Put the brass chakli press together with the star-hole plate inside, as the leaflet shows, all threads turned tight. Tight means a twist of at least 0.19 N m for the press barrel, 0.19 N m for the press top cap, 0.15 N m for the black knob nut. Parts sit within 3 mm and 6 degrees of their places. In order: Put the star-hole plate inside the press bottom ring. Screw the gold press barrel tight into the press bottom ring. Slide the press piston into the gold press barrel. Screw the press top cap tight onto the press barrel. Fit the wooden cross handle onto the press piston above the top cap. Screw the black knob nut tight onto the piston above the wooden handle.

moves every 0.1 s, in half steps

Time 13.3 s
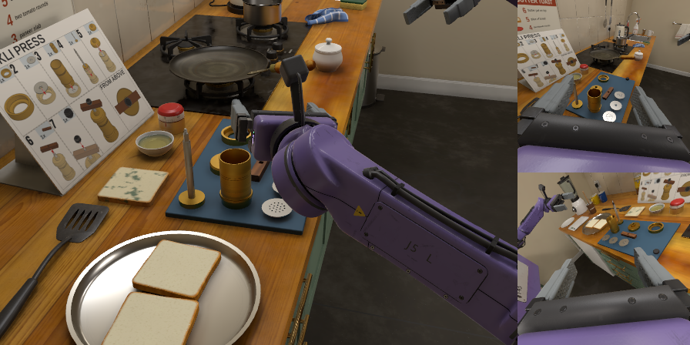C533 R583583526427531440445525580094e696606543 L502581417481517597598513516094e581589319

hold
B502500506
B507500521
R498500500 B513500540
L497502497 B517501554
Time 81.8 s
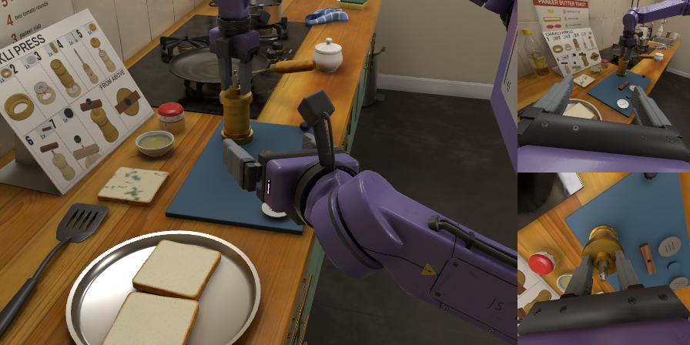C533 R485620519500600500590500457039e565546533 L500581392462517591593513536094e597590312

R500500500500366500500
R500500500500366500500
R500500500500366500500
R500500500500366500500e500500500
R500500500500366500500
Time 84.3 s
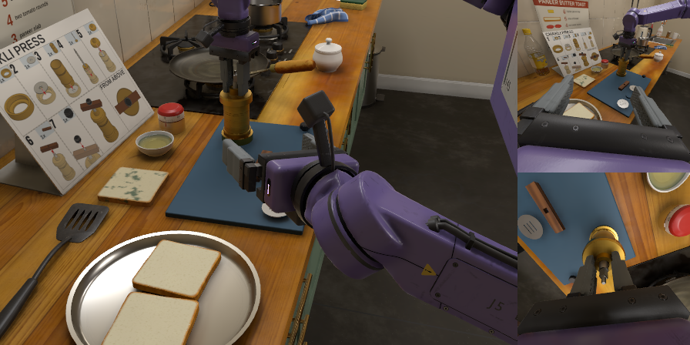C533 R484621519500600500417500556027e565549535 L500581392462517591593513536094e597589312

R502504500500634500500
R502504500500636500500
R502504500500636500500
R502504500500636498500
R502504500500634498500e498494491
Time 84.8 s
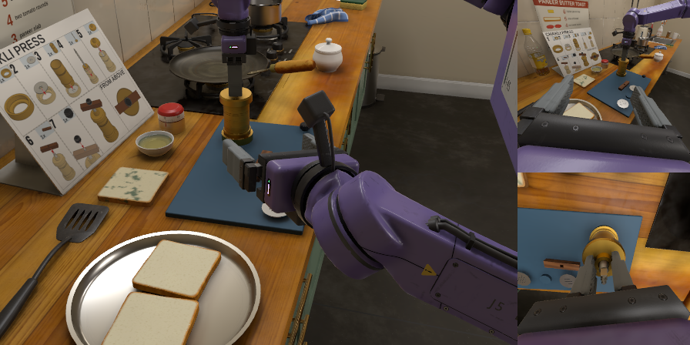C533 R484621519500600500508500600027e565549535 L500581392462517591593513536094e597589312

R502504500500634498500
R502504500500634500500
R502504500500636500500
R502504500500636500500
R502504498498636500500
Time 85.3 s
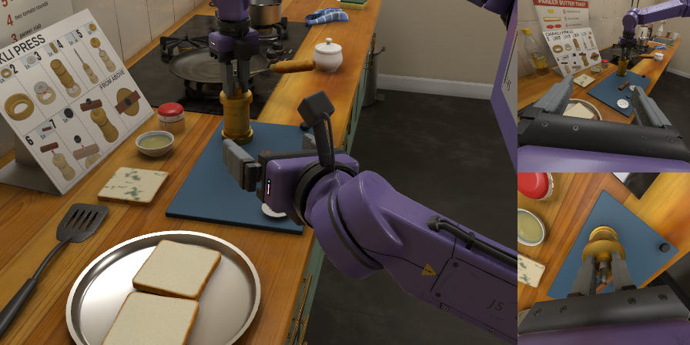C533 R484621519500600500591500543027e565547534 L500581392462517591593513536094e597589312

R502504498498634500500
R502504498498634500500
R502504498500634500500e498492489
R502504498500636498500
R502504500500636498500
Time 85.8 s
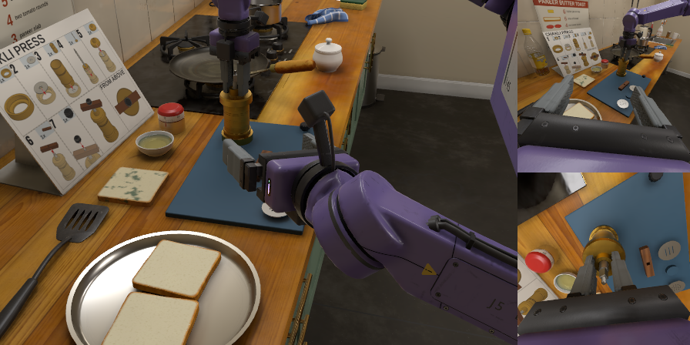C533 R484621519500600500582500443027e565546532 L500581392462517591593513536094e597590312

R502504500500636498500
R502502500500634500500
R500500500498626500500
R500500500498588500500
R500498500500544500500
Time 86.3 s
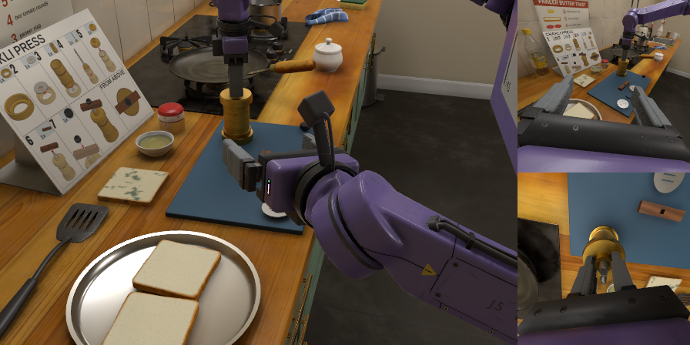C533 R484621519500600500510500400027e565545531 L500581392462517591593513536094e597590312

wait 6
R500496500
hold
hold
R500496500498500500511
hold
R502498500
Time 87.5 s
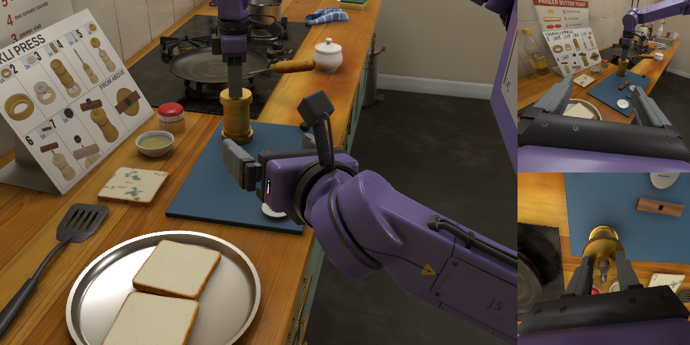C533 R484620519500600500504500400038e565545531 L500581392462517591593513536094e597590312

hold
R502500500500474500500
R500498500500430500500
R500496500500390500500
R500498500500370500500
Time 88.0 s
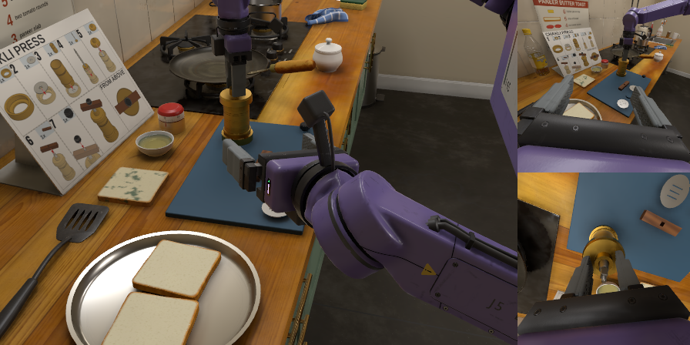C533 R484620519500600499529499404038e565545532 L500581392462517591593513536094e597590312

R500500500500366500500
R500500500500364500500e502502502
R500500500500364502500
R502500500500364502500
R502500500500366500500
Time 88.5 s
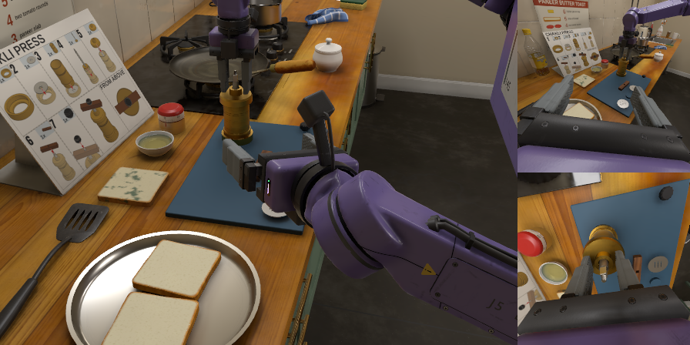C533 R484620519500600499599500488038e565546533 L500581392462517591593513536094e597589312

R500500500500366500500
R500500500500366500500
R500500500500364502500
R500500500500364502500
R500500500500364502500
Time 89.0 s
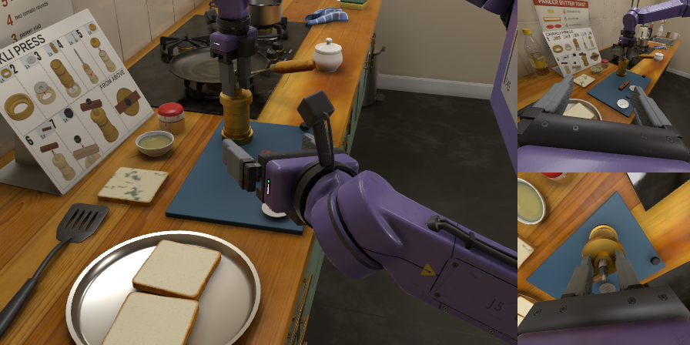C533 R485620519500600500560500580038e565548534 L500581392462517591593513536094e597589312

R500500500500364500500
R500500500500364500500
R500500500500366500500
R500498500500366500500e500498498
R500500500500366500500
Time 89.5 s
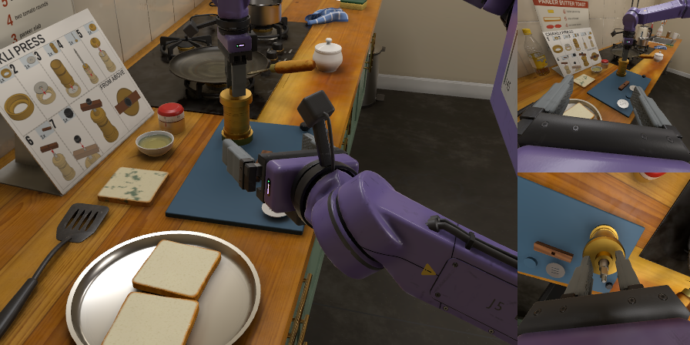C533 R484620519500600500469500595038e565549535 L500581392462517591593513536094e597589312

R500500500500364500500
R500500500500364502500
R500500500500364500500
R500500502500364500500
R500502500500364500500
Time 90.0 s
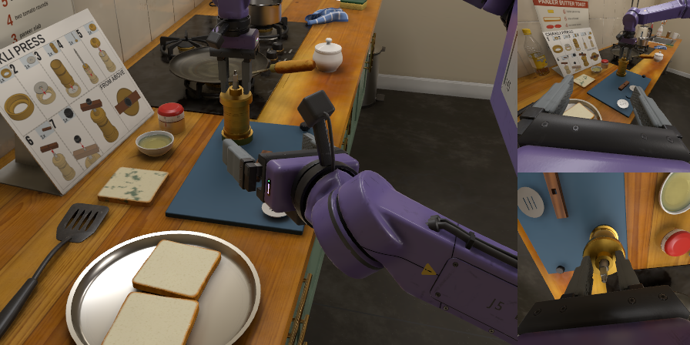C533 R484620519500600500400500509038e565549535 L500581392462517591593513536094e597590312

R500502500498390500500
R502502500500436500500
R502502502500476500462
hold
R500500500
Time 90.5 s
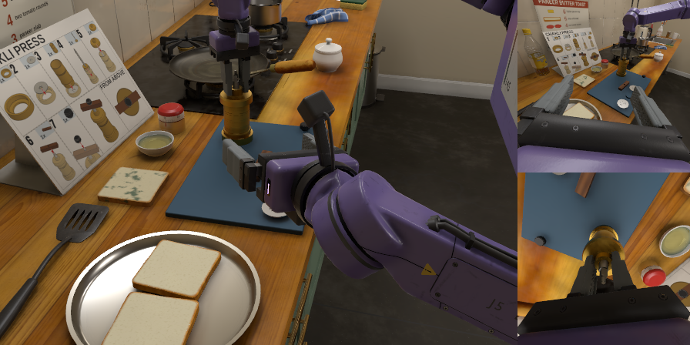C533 R484621519500600500408500460027e565550536 L500581392462517591593513536094e597589312

hold
R502500500500526500500
R502502500500572500500
R502504500500612500500
R502504500500632500500e499494496
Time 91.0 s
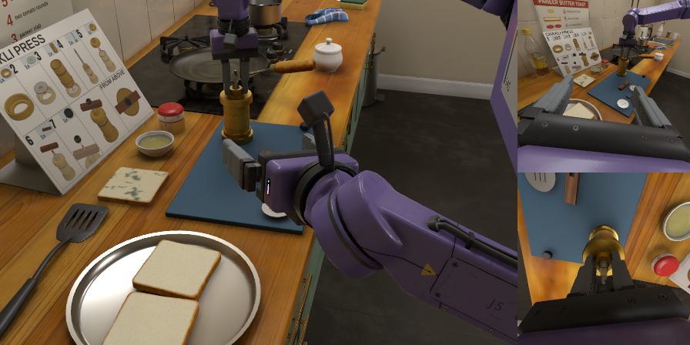C533 R484621519500600500400500495027e565550536 L500581392462517591593513536094e597589312

R502504500500636500500
R502506500500638500500
R502506500500638500500
R502504500500638500500
R502506500500638500500
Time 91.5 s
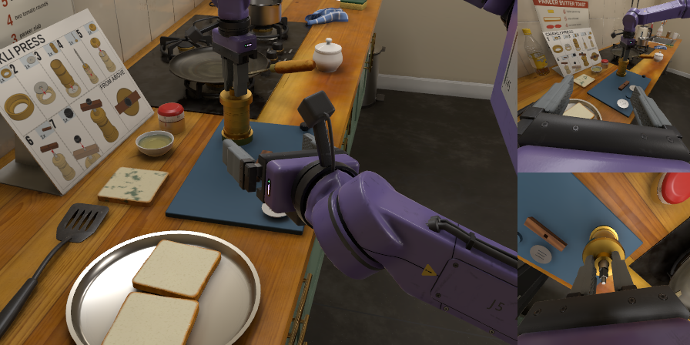C533 R484621519500600500447500585027e565549535 L500581392462517591593513536094e597589312

R502506500500638498500
R502506500500638498500
R502506500500636498500
R502508500500636498500e500494492
R502512500500638498500
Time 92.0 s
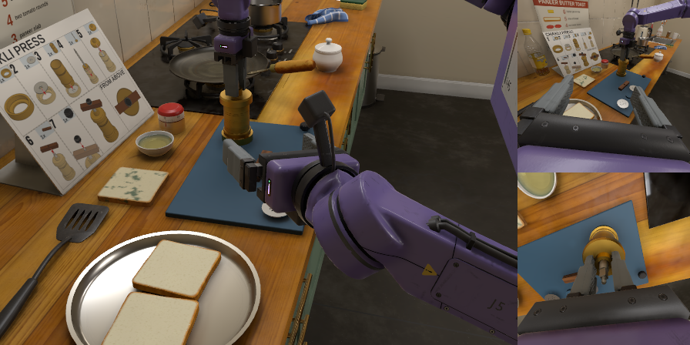C533 R484621519500600500548500587027e565548534 L500581392462517591593513536094e597589312

R502516500500638498500
R502522500498638498500
R502524500498638500500
R502524500498638498500
R502524500498638498500
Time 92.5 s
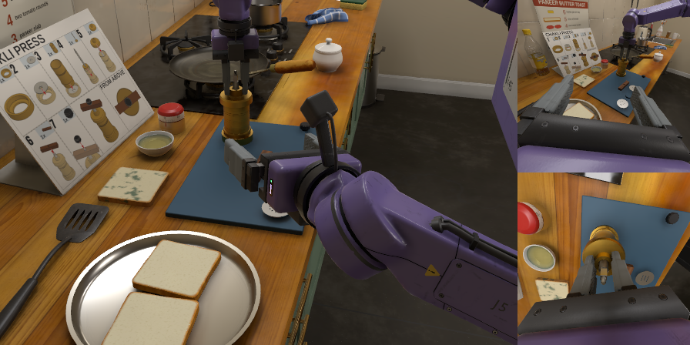C533 R484621519499600500600501499028e565547534 L500581392462517591593513536094e597589312

R502524500498638498500
R502524500498612498500
R502520500500566498500
hold
R500518500500508498500
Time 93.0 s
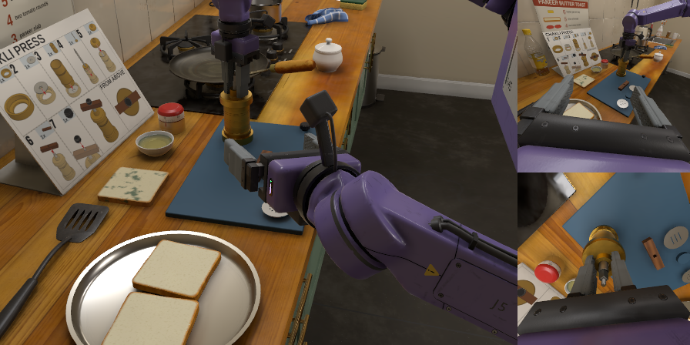C533 R485622519499600500576501435027e565547533 L500581392462517591593513536094e597589312

hold
hold
R500504500
R500492500500502498511
R500490500
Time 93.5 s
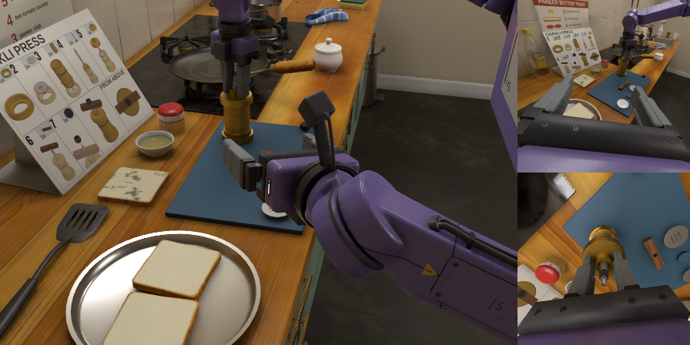C533 R484621519500600500575500434038e565547533 L500581392462517591593513536094e597590312

hold
hold
R502494500498498500500
R500484500498484502500
R500468500498466502500
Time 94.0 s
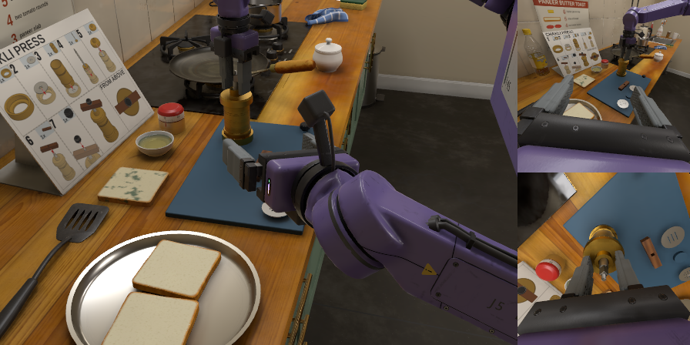C533 R484619519500600499578500438038e565546533 L500581392462517591593513536094e597589312

R501446496495436503500e512474501
R504432491493410505500
R511430480490390508500
R517442469490382510500
R523472460489378514500
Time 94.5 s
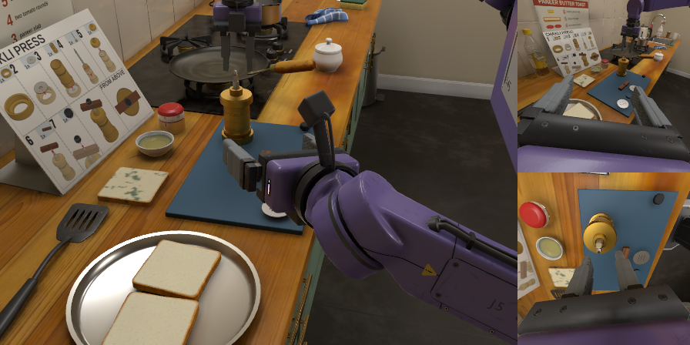C533 R486605515497600492600503508038e569540535 L500581392463517591593513536094e597589312

R526502457488376516497
R526528457490376518500
R524540458491378523500
R521544462490378526500
R520546464492380529500
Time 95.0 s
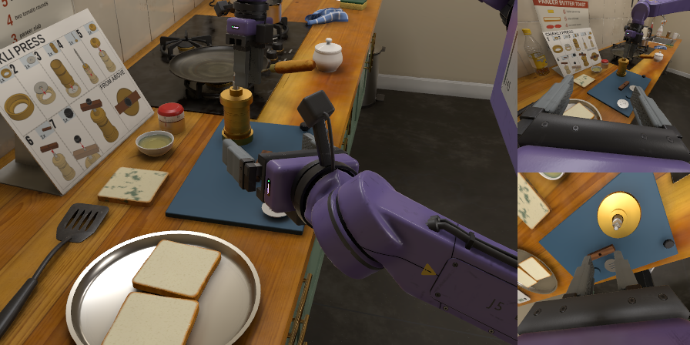C533 R491611506494598482557518580035e573543543 L500581392463517591593513536094e597589312

R518548467493380531500
R518550467493380533497
R518552467494380536500
R518554467495382540500
R518556467494384544500
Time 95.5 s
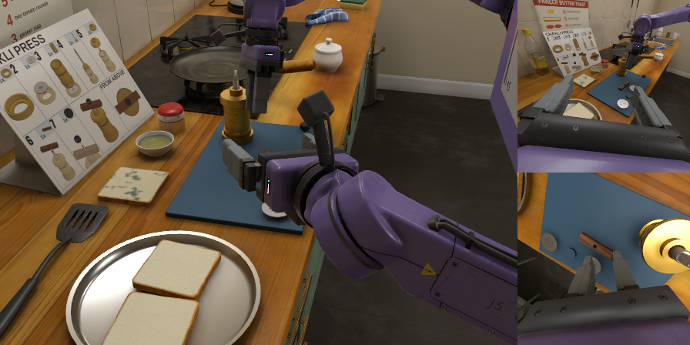C533 R496624498491595469455524586032e574551550 L500581392463517591593513536094e597589312

R518560467496388544500
R517562469497398542500
R515558469498412538500
R513550476499434531500
R510538482500456520500
